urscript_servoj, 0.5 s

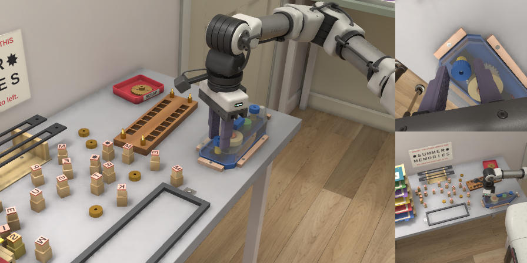R joints 30 97 -76 122 -76 98 23, 576 210 57, 0 0 -100, 95 -33 0, 33. Torso joints 486. Camera 60 888 602, 55 -65 -53, -74 -67 5
servoj([0.5158, 1.6940, -1.3178, 2.1216, -1.3267, 1.7186, 0.4018])
rq_move(179)
set_torso([0.486])

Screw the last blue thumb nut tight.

servoj([0.5191, 1.7117, -1.3269, 2.1223, -1.3201, 1.7042, -0.6802])
